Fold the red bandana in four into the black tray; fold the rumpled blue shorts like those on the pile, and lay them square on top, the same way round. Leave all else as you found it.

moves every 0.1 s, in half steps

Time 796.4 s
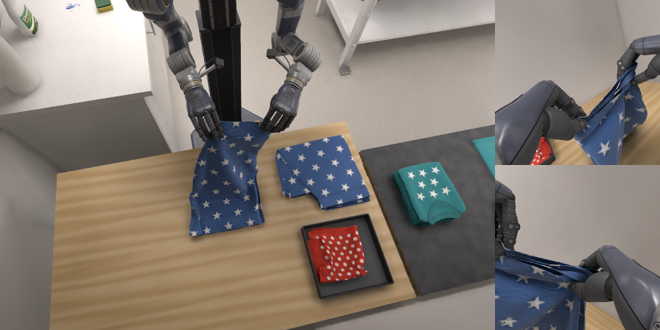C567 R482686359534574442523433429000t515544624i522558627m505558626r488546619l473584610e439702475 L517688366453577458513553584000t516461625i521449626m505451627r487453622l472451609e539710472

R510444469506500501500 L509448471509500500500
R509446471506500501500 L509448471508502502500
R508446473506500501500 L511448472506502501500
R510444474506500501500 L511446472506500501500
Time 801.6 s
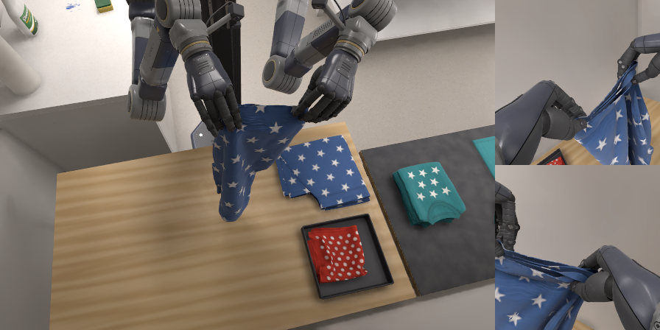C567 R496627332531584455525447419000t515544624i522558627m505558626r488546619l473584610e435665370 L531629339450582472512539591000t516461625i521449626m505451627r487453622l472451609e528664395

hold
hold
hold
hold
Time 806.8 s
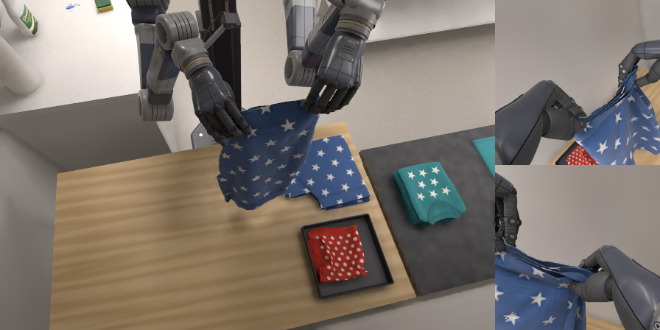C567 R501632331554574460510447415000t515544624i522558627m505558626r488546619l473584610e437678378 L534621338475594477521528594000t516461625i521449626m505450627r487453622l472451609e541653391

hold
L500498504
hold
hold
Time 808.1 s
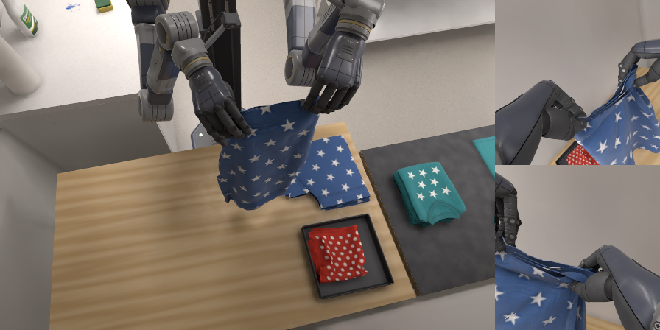C567 R501632331554574460510447415000t515544624i522558627m505558626r488546619l473584610e437678378 L534621338476594478521528594000t516461625i521449626m505450627r487453622l472451609e541653390

B499502500
B497509500
B493520500
B489531500
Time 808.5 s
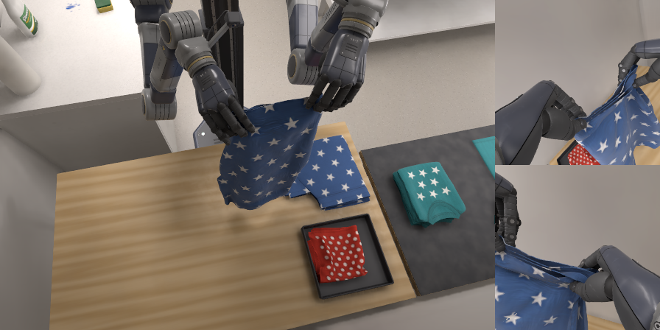C567 R502632332554574460509448415000t515544624i522558627m505558626r488546619l473584610e440678380 L536622339476595478521527594000t516461625i521449626m505450627r487453622l472451609e545653393

B485541500
L513496510499500502500 B482549500
B480556500
L500498504 B479559500
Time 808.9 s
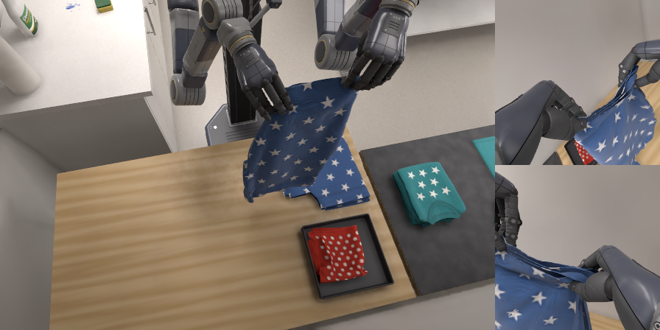C567 R526632347554574460510447416000t515544624i522558627m505558626r488546619l473584610e459678392 L559621355475594478521528594000t516461625i521449626m505450627r487453622l472451609e564653405

B478560500
B479558499
B480555499
B482549500
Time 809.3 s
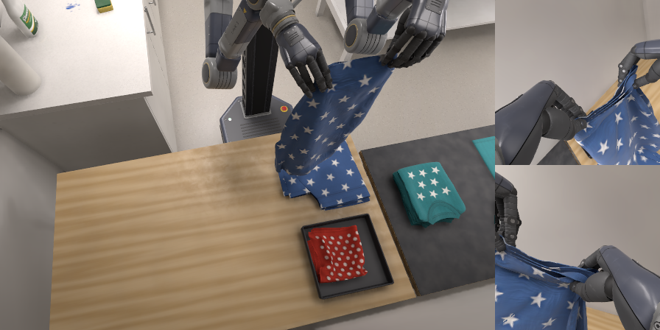C567 R548632362553574460510447415000t515544624i522558627m505558626r488546619l473584610e481678407 L582621369475594478521528594000t516461625i521449626m505450627r487453622l472451609e586653420

B485541501
B489531500
B493521500
B497510500
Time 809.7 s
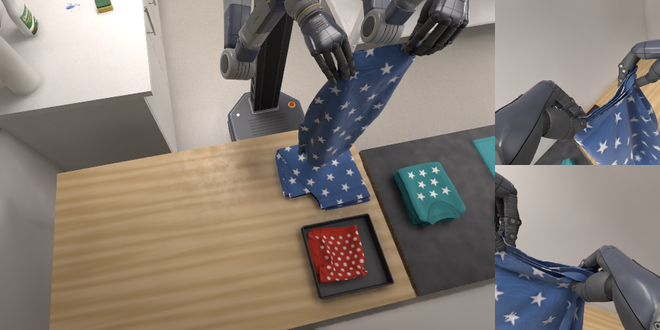C567 R560632369553574460510447416000t515544624i522558627m505558626r488546619l473584610e494679415 L594621377475594478521528594000t516461625i521449626m505450627r487453622l472451609e599653428

hold
hold
L496498503
hold
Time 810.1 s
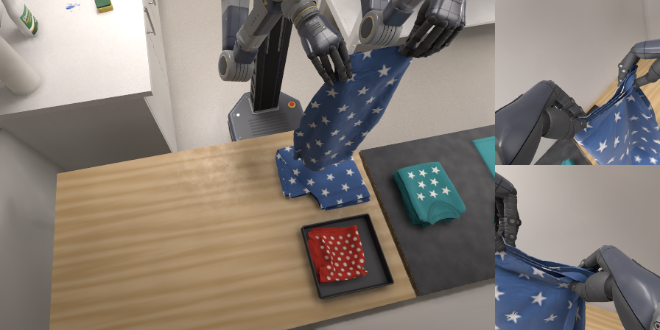C567 R558632368554574460509448415000t515544624i522558627m505558626r488546619l473584610e495678416 L591621375476594478521527594000t516461625i521449626m505450627r487453622l472451609e599653428

hold
hold
hold
hold
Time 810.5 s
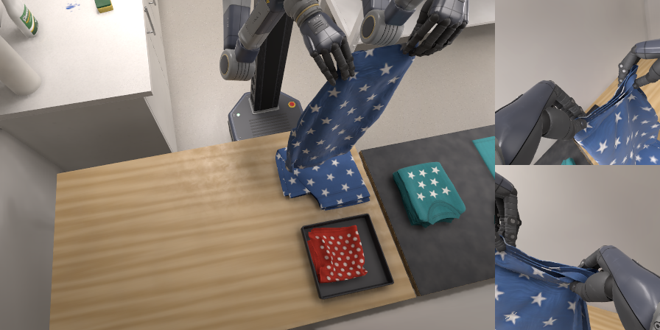C567 R559632369554574460510447416000t515544624i522558627m505558626r488546619l473584610e495678416 L593621376475594478521528594000t516461625i521449626m505450627r487453622l472451609e600653428

hold
hold
R500498504
hold
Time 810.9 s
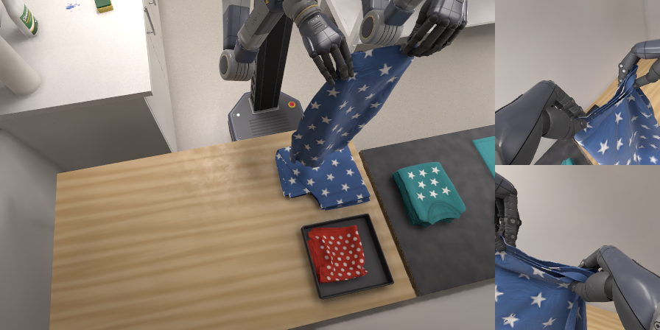C567 R559632369554574460510447415000t515544624i522558627m505558626r488546619l473584610e495678416 L592621376475594478521528594000t516461625i521449626m505450627r487453622l472451609e600653428

hold
hold
hold
hold
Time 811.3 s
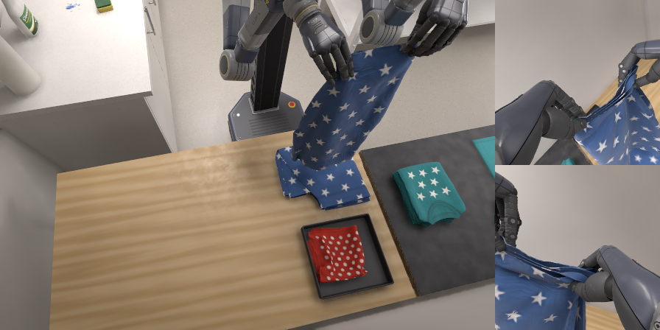C567 R559632369554574460510447415000t515544624i522558627m505558626r488546619l473584610e495678416 L592621376475594478521528594000t516461625i521449626m505450627r487453622l472451609e600653428

hold
hold
hold
hold
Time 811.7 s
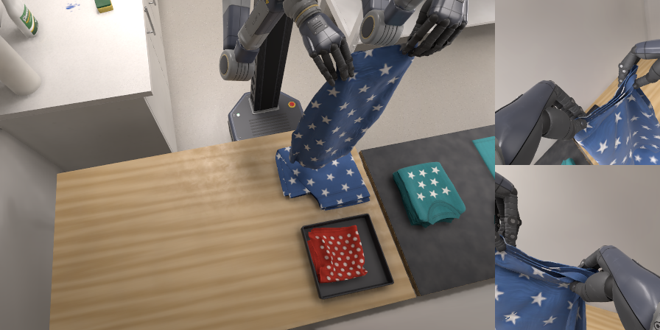C567 R559632369554574460510447415000t515544624i522558627m505558626r488546619l473584610e495678416 L592621376475594478521528594000t516461625i521449626m505450627r487453622l472451609e600653428

hold
hold
hold
hold
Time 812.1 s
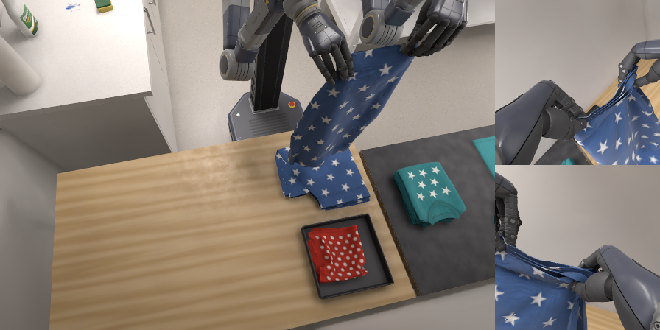C567 R559632369554574460510447415000t515544624i522558627m505558626r488546619l473584610e495678416 L592621376475594478521528594000t516461625i521449626m505450627r487453622l472451609e600653428

hold
hold
hold
hold
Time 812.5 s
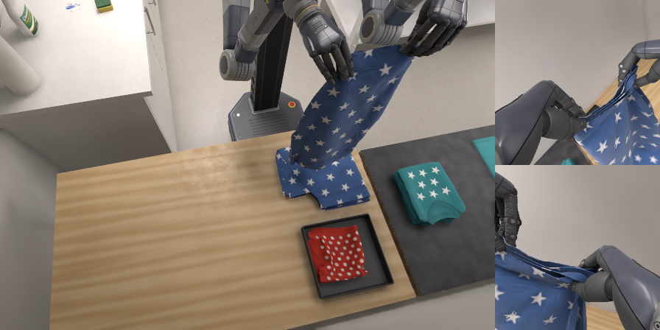C567 R559632369554574460510447415000t515544624i522558627m505558626r488546619l473584610e495678416 L592621376475594478521528594000t516461625i521449626m505450627r487453622l472451609e600653428

hold
hold
hold
hold
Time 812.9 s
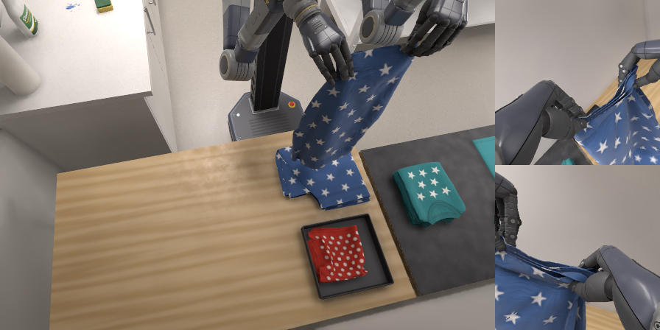C567 R559632369554574460510447415000t515544624i522558627m505558626r488546619l473584610e495678416 L592621376475594478521528594000t516461625i521449626m505450627r487453622l472451609e600653428

hold
hold
hold
hold
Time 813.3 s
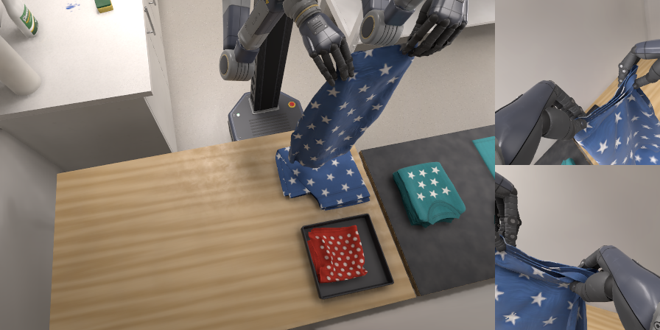C567 R559632369554574460510447415000t515544624i522558627m505558626r488546619l473584610e495678416 L592621376475594478521528594000t516461625i521449626m505450627r487453622l472451609e600653428

hold
hold
hold
hold
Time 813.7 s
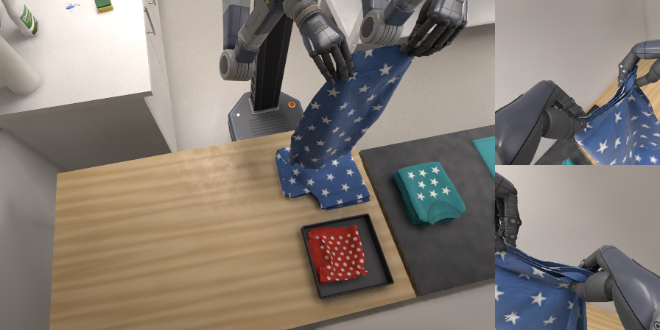C567 R559632369554574460510447415000t515544624i522558627m505558626r488546619l473584610e495678416 L592621376475594478521528594000t516461625i521449626m505450627r487453622l472451609e600653428

hold
hold
hold
hold
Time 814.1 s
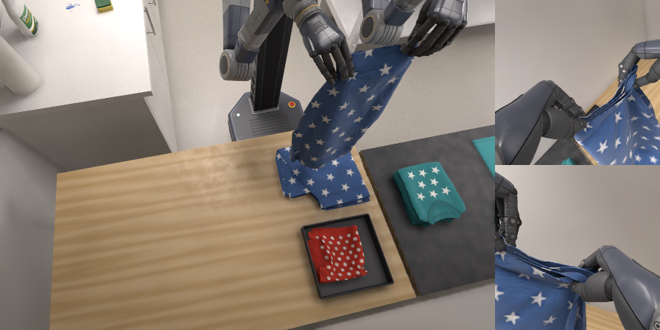C567 R559632369554574460510447415000t515544624i522558627m505558626r488546619l473584610e495678416 L592621376475594478521528594000t516461625i521449626m505450627r487453622l472451609e600653428

hold
hold
hold
hold
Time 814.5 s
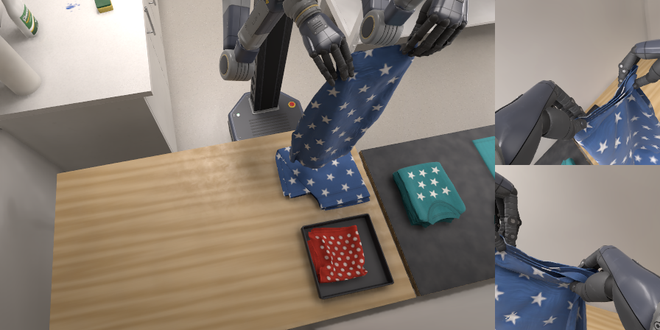C567 R559632369554574460510447415000t515544624i522558627m505558626r488546619l473584610e495678416 L592621376475594478521528594000t516461625i521449626m505450627r487453622l472451609e600653428

hold
hold
hold
hold
R501498498 L501498498
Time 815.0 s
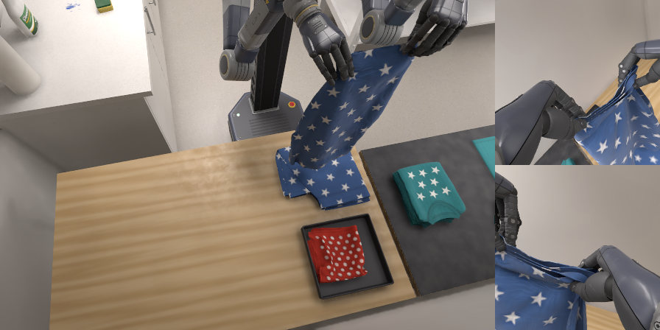C567 R559632369554574460510447415000t515544624i522558627m505558626r488546619l473584610e495678416 L592621376475594478521528594000t516461625i521449626m505450627r487453622l472451609e600653428

R502498492 L502498492
R504498481 L504498481
R506498473 L506498473
R507498467 L507500467500502500500
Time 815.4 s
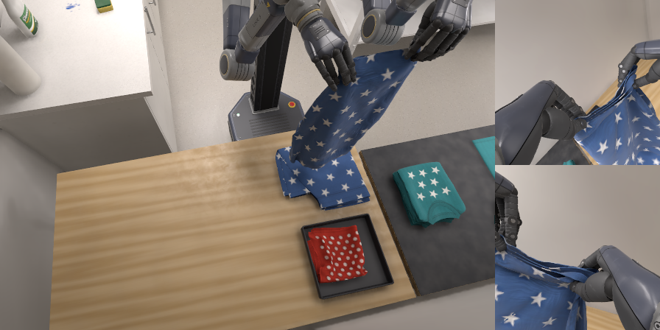C567 R560632365554574460510447415000t515544624i522558627m505558626r488546619l473584610e495678415 L593621373475594478521528594000t516461625i521449626m505450627r487453622l472451609e600652428

R507498463500502500500 L507500463
R505498462 L506500460
R505498462498502499500 L506498460498502499500
R507500463498502499500 L508500461
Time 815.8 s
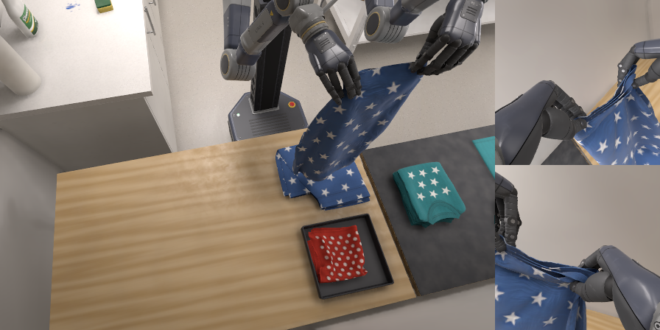C567 R561632356553575460509448415000t515545624i522558627m505558626r488546619l473584610e496676414 L595622363475594479522527594000t516461625i521449626m505450627r487453622l472451609e602649428

R507500463 L509500459
R505500462500504500500 L509500459499502502500
R505500462 L506500460
R506500464498504499500 L506500460498502499500
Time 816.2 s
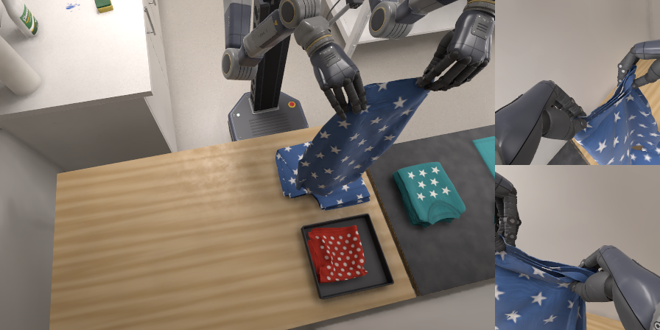C567 R563633346552575459507448415000t515545624i522558627m505558626r488546619l473584610e497674413 L597622353474594479524527593000t516461625i521449626m505450627r487453622l472451609e603645427

R506500464 L506502460498502499500
R506502464500502500500 L506502460498504499500
R505504466500504500500e499486493 L506504460
R505506466 L505506462500502500500
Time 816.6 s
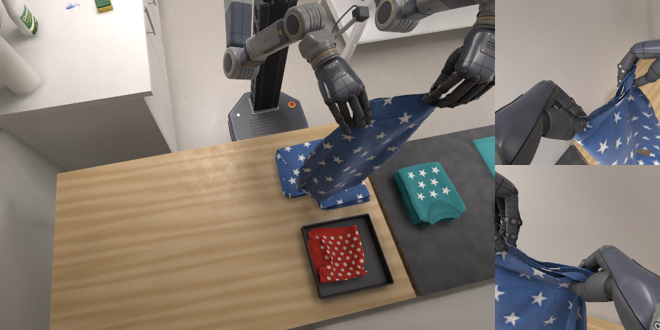C567 R564634338552575458506448415000t515545624i522558627m505558626r488546619l473584610e498672412 L598623344474594479527527592000t516461625i521449626m505450627r487453622l472451609e605639427

R502510467500504500500 L505510462500504500500
R505514471500504500500 L504514463500504500500
R504518472500504500500 L505518466500504500500
R504524477500504500500 L505526475
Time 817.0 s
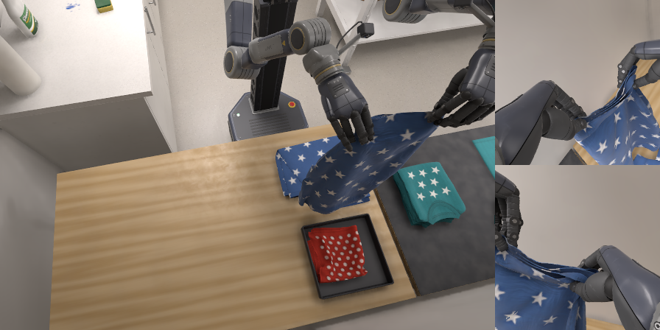C567 R566637330550575456503448415000t515545624i522558627m505558626r488546619l473584610e499671411 L599627334473595481530526592000t516461625i521449626m505450627r487453622l472451609e607631427

R501530487503504499500 L503532486500502500500
R498536503502504501500 L500538500502502501500
R497536517501502503500 L498538515501502503500
R497532526501502503500 L495538525501502503500
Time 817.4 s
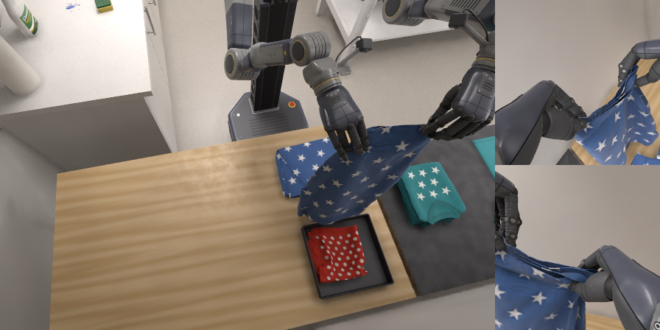C567 R566645329548576456502449414000t515545624i522558627m505558626r488546619l473584610e499675414 L600635332472594483531526592000t516461625i521449626m505450627r487453622l472451609e607636427

R494530531501502503500 L495536529503502504500
R494530536 L496532532
R494526536503500502500 L497530535501500503500
R494524536503500504500 L496528539
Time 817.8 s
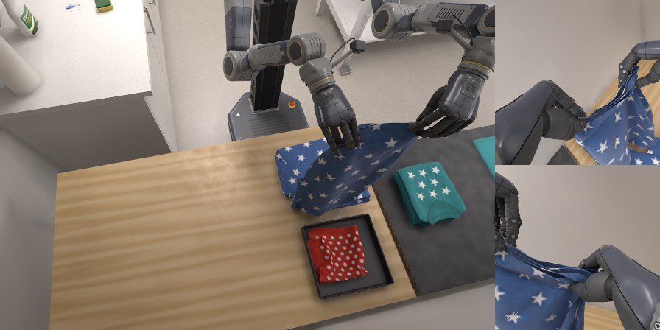C567 R565652335547577457501451413000t515545624i522558627m505558626r488546619l473584610e498681418 L599643338470594483531526592000t516461625i521449626m505450627r487453622l472451609e606649428

R495522538 L496524539503500502500
R495520541501500503500 L494522540
R495518541 L495520541501500503500
R494518540502500501500 L495520541
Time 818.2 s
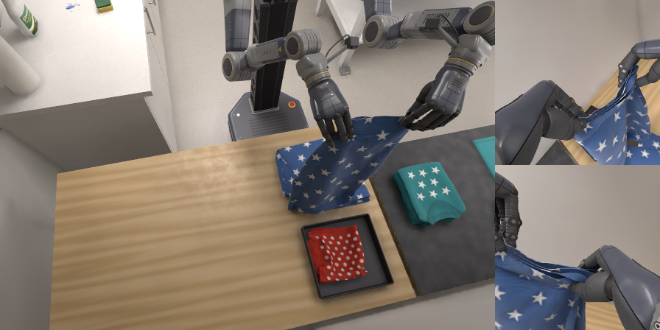C567 R563657343545578457502451413000t515545624i522558627m505558626r488546619l473584610e497687423 L598648347468594484530525592000t516461625i521449626m505450627r487453622l472451609e604659430

R495516541502500501500e489518515 L494520543502500501500
R495516541503498504500 L494520543503500502500
R494516540 L497518542
R495518541 L497518542
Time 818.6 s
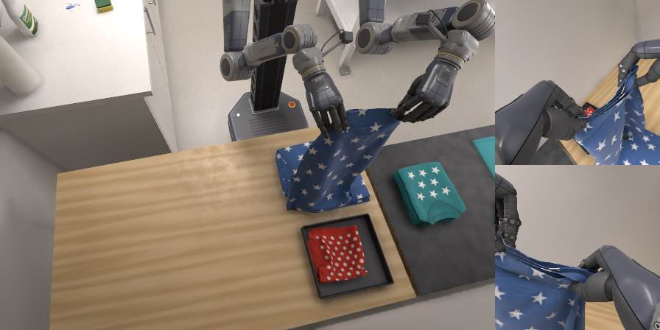C567 R562661352544579458504452412000t515545624i522558627m505558626r488546619l473584610e495692427 L597653355467593485529525592000t516461625i521449626m505450627r487453622l472451609e602668434

R495518541501500503500 L495520541501500503500
R495518541 L495522541
R495518538501498503500 L495522541501500503500
R496518539503498504500 L496522539503500504500
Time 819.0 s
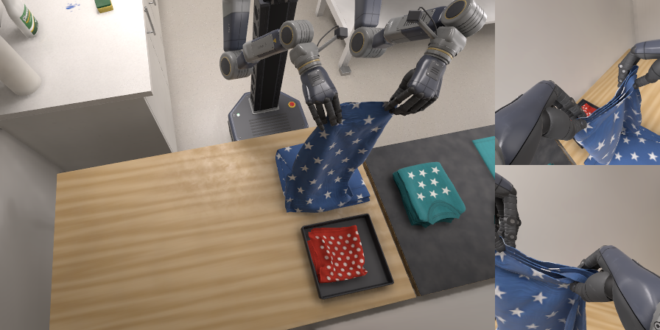C567 R561666360543580459505452412000t515545624i522558627m505558626r488546619l473584610e494696433 L596658364466593485528525592000t516461625i521449626m505450627r487453622l472451609e601676438

R495518538 L496524539
R496520539501498503500 L496524539502500501500
R495520538501498503500 L496522539501498503500
R495518538501498503500 L496522539501498503500
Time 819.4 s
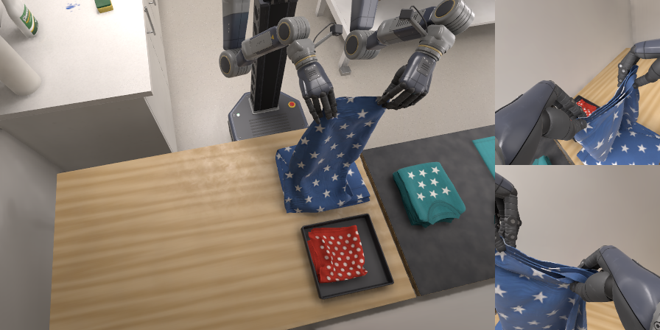C567 R560671368542582460507453412000t515545624i522558627m505558626r488546619l473584610e493701439 L595663372464592486527525593000t516461625i521449626m505450627r487453622l472451609e599683443

R497518537501498503500 L496522539503500504500
R496518537503498504500 L496522539503500504500
R496520537503498504500 L496524539501498503500e488526525
R495520538 L496524539501498503500e487526527
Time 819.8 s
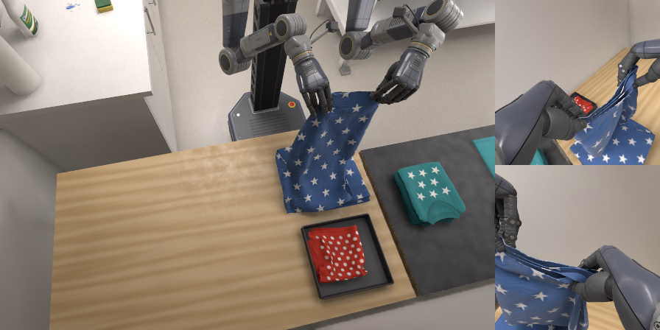C567 R560675376541583462509455411000t515545624i522558627m505558626r488546619l473584610e492704446 L595669380462591486525525594000t516461625i521449626m505450627r487453622l472451609e597690449

R495518538501498503500 L495522541
R496518537500498504500 L495522541501498503500
R497520537500498504500 L496524539503498504500
R497520537503498504500 L496524539
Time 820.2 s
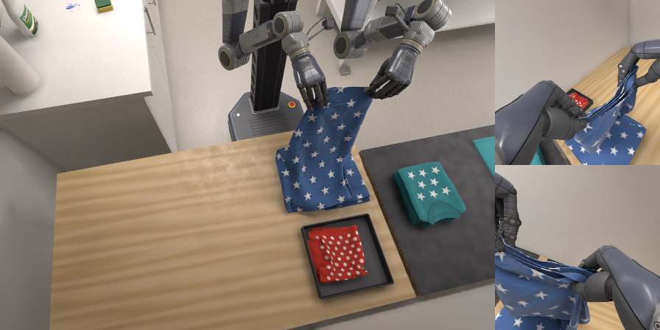C567 R559680384539584462511455412000t515545624i522558627m505558626r488546619l473584610e491707455 L594674388460591486523525594000t516461625i521449626m505450627r487453622l472451609e595696456

R496520537 L498524540501498503500
R496520537501498503500 L497524537501498503500
R496520537501496503500 L496522539501498503500
R496520537501496503500 L496522539502498501500
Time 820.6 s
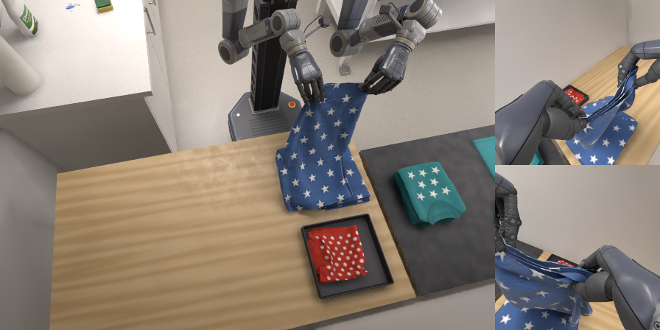C567 R558685391538585464514456411000t515545624i522558627m505558626r488546619l473584610e491710465 L593680396458590486521525595000t516461625i521449626m505450627r487453622l472451609e594701465

R496520537503498504500 L496524539503498502500
R496520537 L495524538503498504500
R496520537501498503500 L496524539501498503500
R496520537501496503500 L496524539501498503500
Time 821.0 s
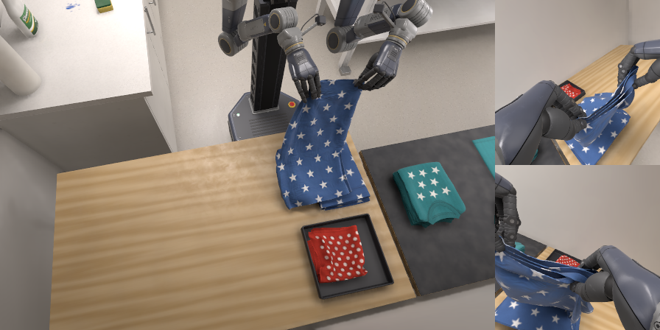C567 R557689399537586465516457411000t515545624i522558627m505558626r488546619l473584610e490711477 L592685405457589486519524595000t516461625i521449626m505450627r487453622l472451609e594706475

R497520535501496503500 L497524537502498501500
R497518530501498503500 L497522535502498501500
R497516526502498501500 L498518529501498503500
R498512520502498501500 L497512521501498503500
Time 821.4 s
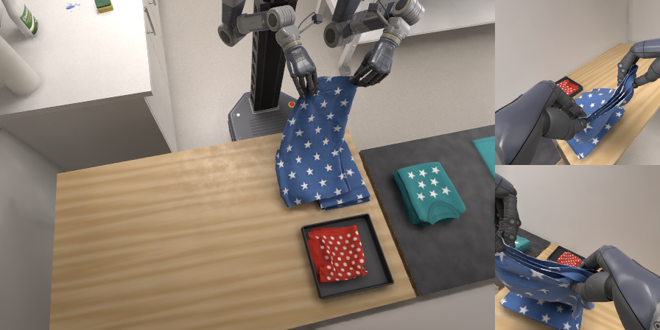C567 R556694405536587467519458411000t515545624i522558627m505558626r488547619l473584610e489710489 L591690412456589486517523596000t516461625i521449626m505450627r487453622l472451609e593709485

R498506512 L497508514
R498502508
hold
hold
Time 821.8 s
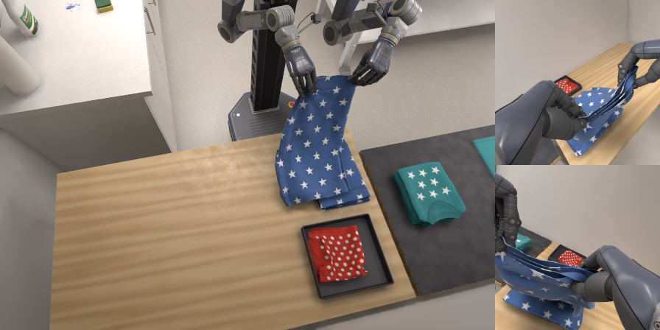C567 R556695407536587467519459411000t515545624i522558627m505558626r488547619l473584610e489709492 L591691413455588486517523596000t516461625i521449626m505450627r487453622l472451609e593710488

hold
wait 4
R500500504 L502500505
R502500508502498501500 L501500510502498501500
R504500514 L504500514
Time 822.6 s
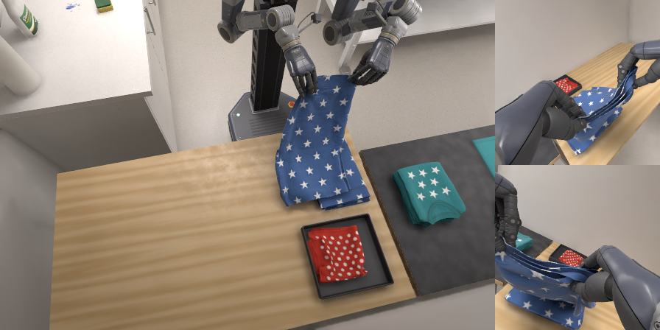C567 R557695407536588468520459411000t515545624i522558627m505558626r488547619l473584610e489709492 L591691414455588487516522596000t516461625i521449626m505450627r487453622l472451609e593710488

R505498516502498501500 L506500517503498499500
R505500519503498502500 L506500522503498499500
R505500519503496502500 L507502525504496500500
R507500520503496499500 L509502525504496500500
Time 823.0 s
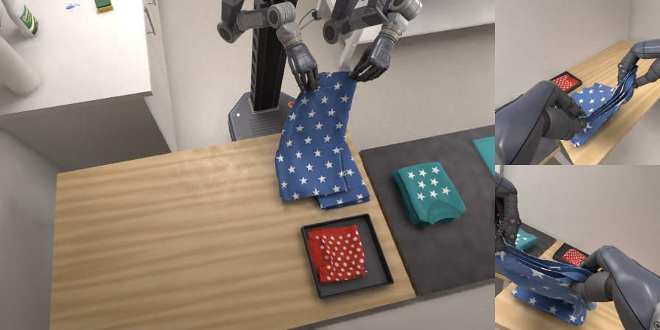C567 R558695411536589470522461410000t515545624i522558627m505558626r488546619l473584610e489709492 L593692418455589488514520597000t516461625i521449626m505450627r487453622l472451609e593710491

R508500523504496500500 L507500525504498500500
R508500523e502498505 L507500525504498500500
R507500520503498502500 L507502525503496502500
R505502519503496502500 L508502523
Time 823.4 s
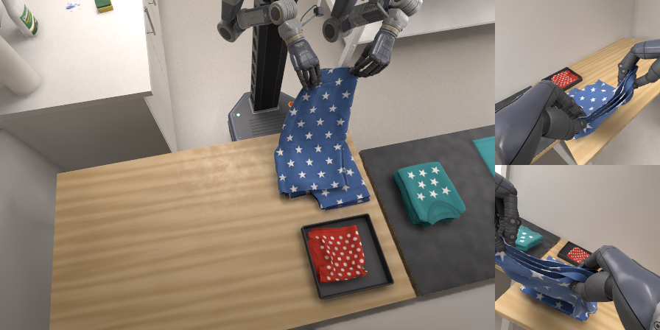C567 R560696415536590474524464410000t515545624i522558627m505558626r488546619l473584610e489709493 L595692424455588489511518598000t516461625i521449626m505450627r487453622l472451609e593710494

R505500516 L505500519503498499500
R504500514503498499500 L504498514
R502500508 L501500510
L501500507502500501500
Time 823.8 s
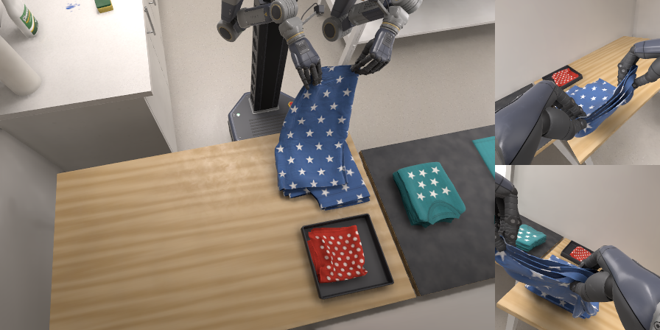C567 R561696417536590476525465410000t515545624i522558627m505558626r488546619l473584610e488709493 L596693426455589490511516598000t516461625i521449626m505450627r487453622l472451609e593710495

hold
R498498503 L499498502
hold
hold
R499498502
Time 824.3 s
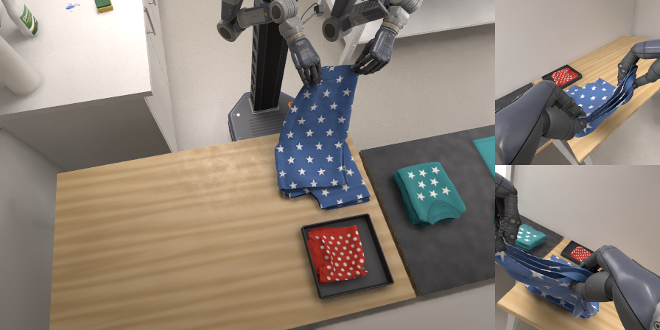C567 R561696418536590476525465410000t515545624i522558627m505558626r488546619l473584610e488709493 L596692426455589491511516598000t516461625i521449626m505450627r487453622l472451609e593710495

hold
hold
hold
R499496497 L500496496
R500494488502500501500 L502494488502500501500
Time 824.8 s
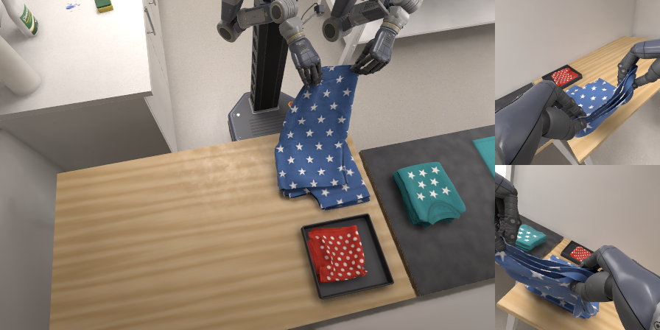C567 R561696417536590476525465410000t515545624i522558627m505558626r488546619l473584610e488709492 L596692426455589491511516598000t516461625i521449626m505450627r487453622l472451609e593710494

R503490479505500503500 L504490477504500500500
R506488469506500501500 L504488468506500501500
R506484460509500500500 L506484460508500502500
R505480455509500500500 L508480454509500500500
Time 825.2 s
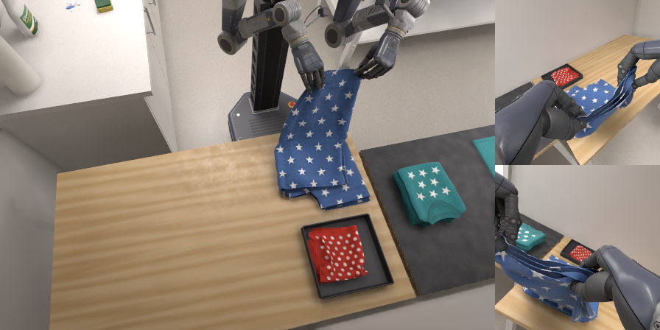C567 R562694410535591480526470408000t515545624i522558627m505558626r488546619l473584610e490710474 L597690419453588495510512599000t516461625i521449626m505450627r487453622l472451609e594708482

R505476455508500502500 L508476454509500500500
R507476456508500502500 L507476456509498500500
R507476456509500500500 L507474456507498499500e518474444
R507476456509500500500 L508474454507500499500e528474449
